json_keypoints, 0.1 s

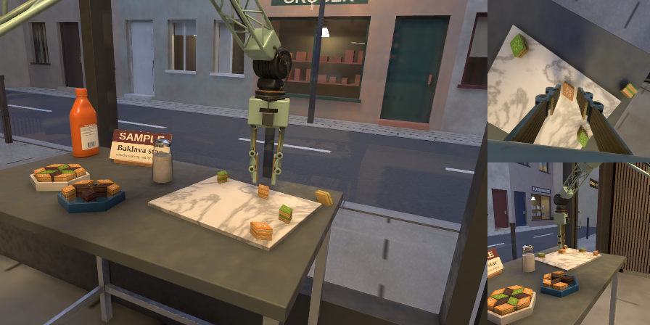R 916 -242 82, 0 0 -100, 30 -95 0, 45. Base. Camera -41 -590 420, 88 39 -28, 42 -91 5
{"arm": {"points": [915.8, -242.3, 202.1, 906.2, -211.0, 82.2, 926.0, -273.2, 82.1]}, "base": [0.0, 0.0, 0.000]}

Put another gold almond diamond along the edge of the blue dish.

{"arm": {"points": [915.9, -242.3, 185.1, 906.2, -211.0, 65.2, 926.0, -273.2, 65.1]}}
